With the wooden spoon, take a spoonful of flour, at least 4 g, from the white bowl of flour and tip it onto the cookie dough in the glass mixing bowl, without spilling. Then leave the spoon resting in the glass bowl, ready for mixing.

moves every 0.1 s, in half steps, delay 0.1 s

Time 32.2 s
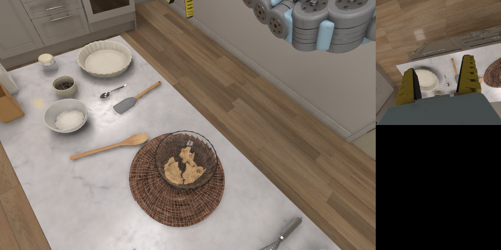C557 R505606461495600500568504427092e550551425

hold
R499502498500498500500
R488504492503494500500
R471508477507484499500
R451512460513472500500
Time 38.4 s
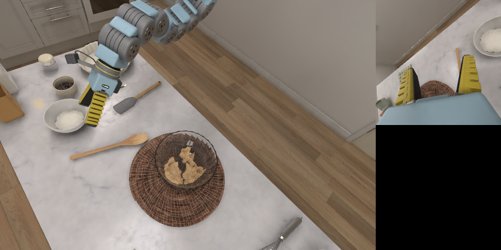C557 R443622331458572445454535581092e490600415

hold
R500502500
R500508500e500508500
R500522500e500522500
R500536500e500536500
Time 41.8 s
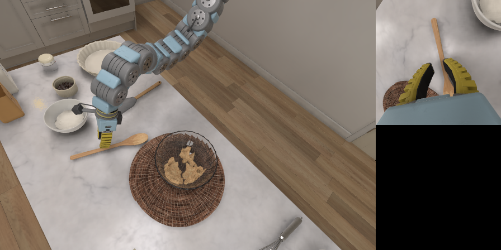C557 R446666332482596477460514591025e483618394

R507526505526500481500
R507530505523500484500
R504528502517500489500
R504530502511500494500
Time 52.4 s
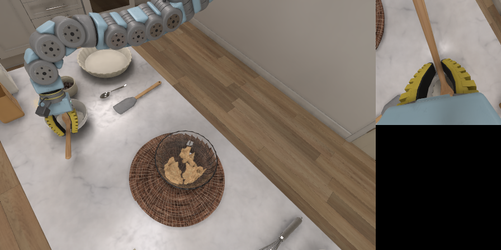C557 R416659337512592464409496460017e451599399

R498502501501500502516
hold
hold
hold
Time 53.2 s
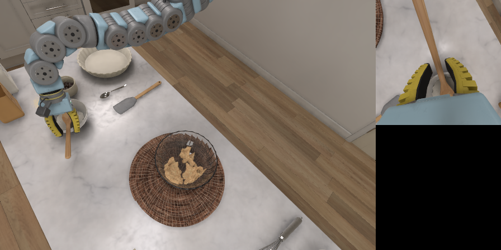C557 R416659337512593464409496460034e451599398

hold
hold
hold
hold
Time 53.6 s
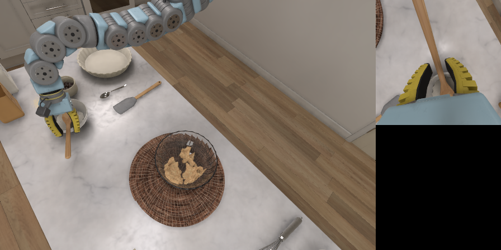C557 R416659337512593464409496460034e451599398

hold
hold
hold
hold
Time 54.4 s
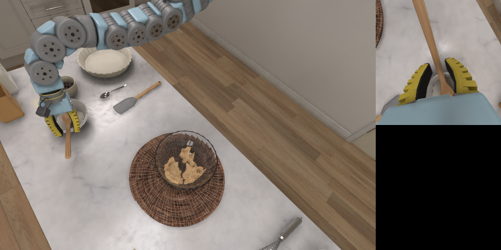C557 R416659337512593464409496460034e451599398

hold
hold
hold
hold
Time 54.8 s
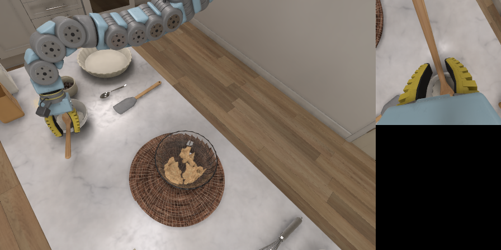C557 R416659337512593464409496460034e451599398

hold
hold
hold
hold
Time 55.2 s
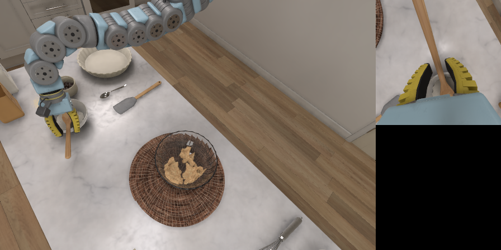C557 R416659337512593464409496460034e451599398

hold
hold
hold
hold
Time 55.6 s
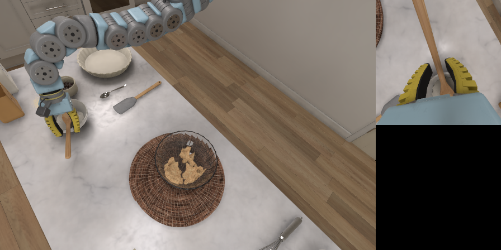C557 R416659337512593464409496460034e451599398

R500494500
R500482500e500484500
R500468500e500468500
R500456497e500458500
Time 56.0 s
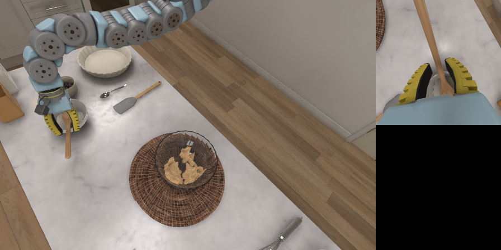C557 R416655337511593464409496460034e451595399

R500452500e500456500
R498454501e498456501
R500458500e498456501
R500458500e500456500
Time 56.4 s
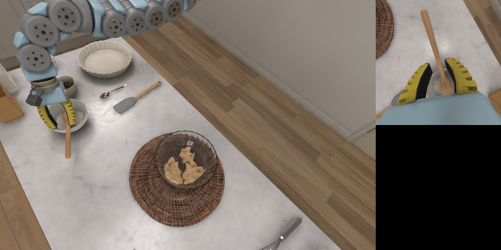C557 R416645337511593464409496460034e451586399

R502458499e502456499
R500456500e500456500
R498462501e500458500
R498474501e500464500
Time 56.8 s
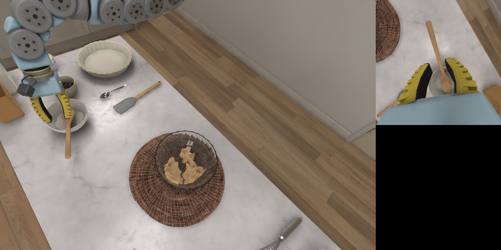C557 R416635337511593464409496460034e451576399

R502488499e500480500
Re500496500
R501500502
hold
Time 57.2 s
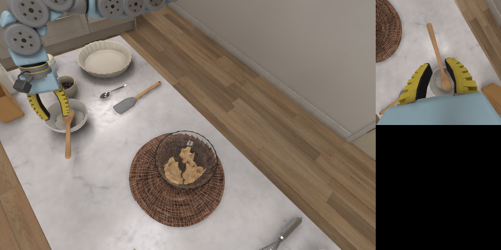C557 R416634337512593464409496460034e451574399

hold
R500500500500500500505
R502500499498502501500
R506502498497504505500
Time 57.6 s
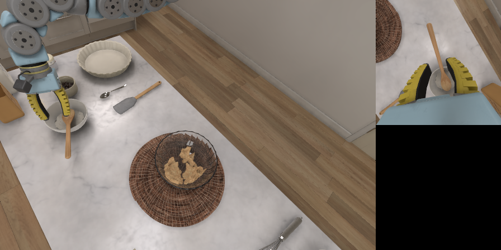C557 R416634337510592463408495461040e452574399

R512508495493506514500
R514510491491508520500
R518514490489510525500
R521514488487512529500
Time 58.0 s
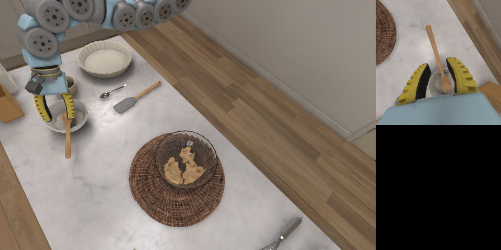C557 R419636335496591458408480466040e462587402

R524516491489514530500
R522514489486514530500
R520512486486514530500
R522516489487514531500
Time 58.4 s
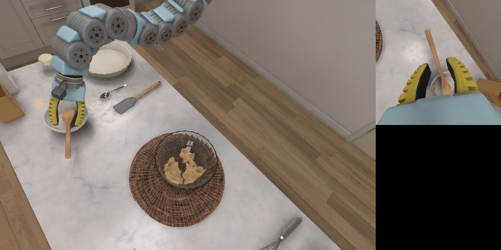C557 R425639333469581451413455480040e478602406

R521514488487512531500
R521514491486512530500
R514514491486514530500
R511518494487514531500
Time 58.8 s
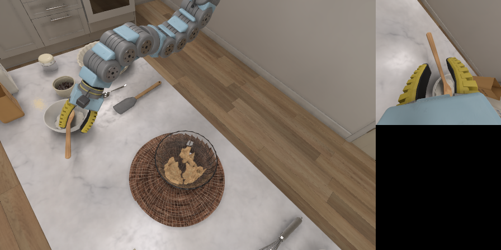C557 R428642331451569448422438492040e492613410

R503522497487514531500
R500522500485512533500
R497520500485512533500
R500522500486512530500
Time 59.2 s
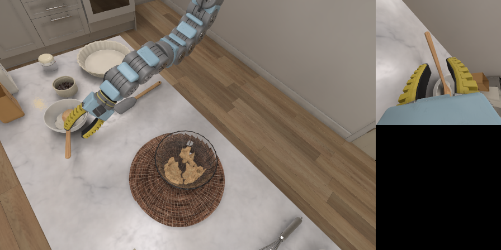C557 R428648331429548448440420507040e503622413

R500522500488512526500
R500518500491510523500
R502512499493506516500
R503506497495504509500
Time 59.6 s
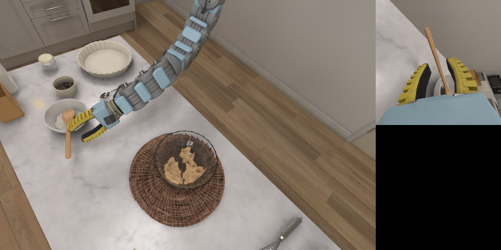C557 R429651331420533449453413516040e509628413

hold
R497500500500500503500
hold
hold
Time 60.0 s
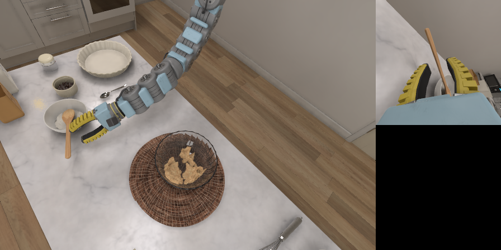C557 R428651331420531450455412517040e510628412

hold
R501502502
hold
hold
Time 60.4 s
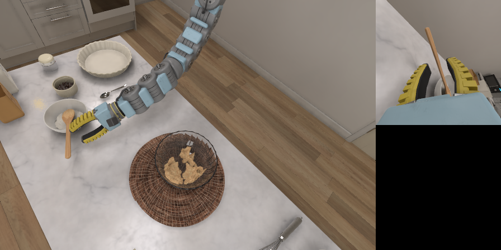C557 R429651331420532450455412517040e510628413

hold
hold
hold
hold
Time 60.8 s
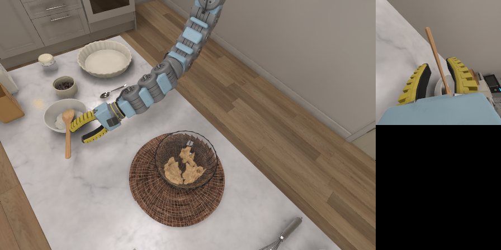C557 R429651331420532450455412517040e510628413

hold
hold
hold
hold
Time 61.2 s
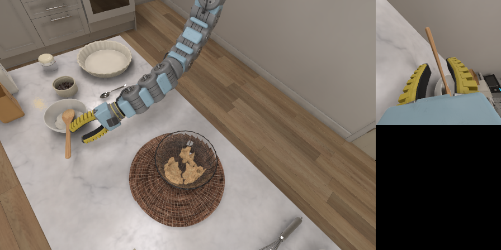C557 R429651331420532450455412517040e510628413

hold
hold
hold
hold
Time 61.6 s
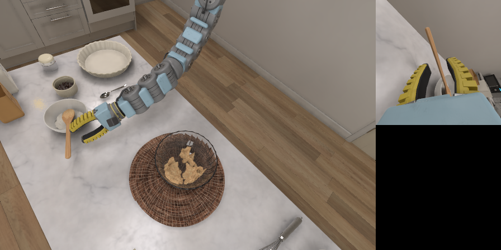C557 R429651331420532450455412517040e510628413

hold
hold
hold
hold
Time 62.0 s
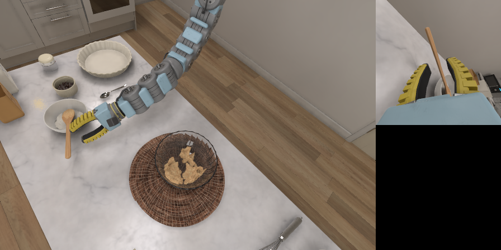C557 R429651331420532450455412517040e510628413

hold
R499500498500500500489
R496502498
R491504495
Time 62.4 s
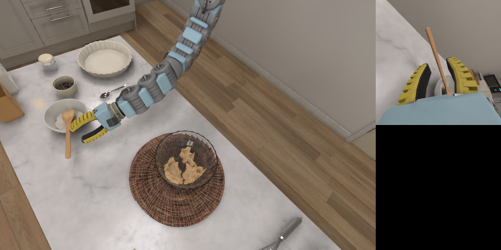C557 R428651330420532450455412517032e509628412

R484508493
R477512491
R473512489498500501500
R474510488
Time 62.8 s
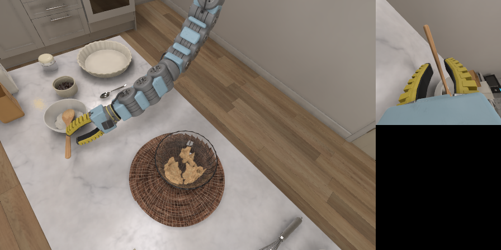C557 R423654328419531450456412517031e506627409

R481508490
R488504495
hold
hold
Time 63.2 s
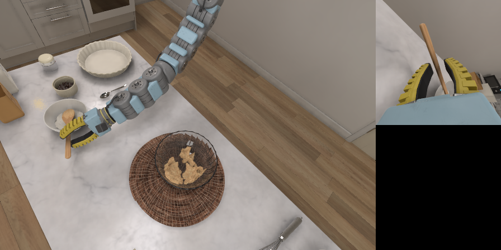C557 R420655327419531449456412518031e503626407

hold
hold
R500502500500500500481
hold
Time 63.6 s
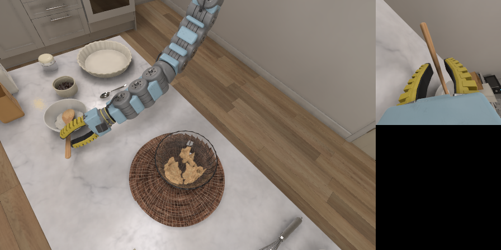C557 R421655327419531449456412518030e503626407

R500500500
hold
hold
R500500500500502500487
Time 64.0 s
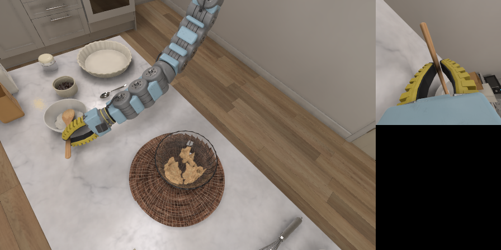C557 R421655327419531449456412517013e503626407

hold
hold
hold
R500500500
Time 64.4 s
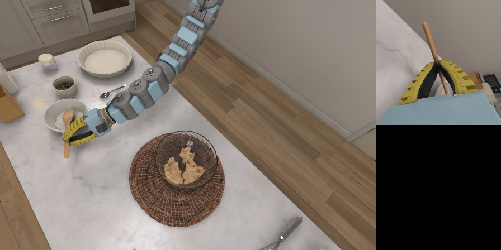C557 R421655327419531450456412518004e504626407

R502494499
R502488496
R502480493
R502474493
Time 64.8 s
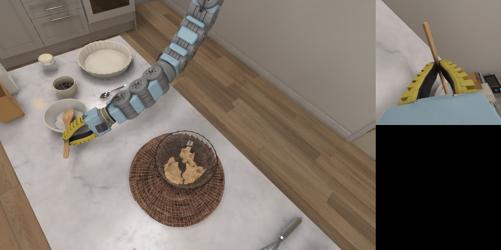C557 R421653326419531450456412518004e504625406

R502476493
R501482494
R500490497
hold
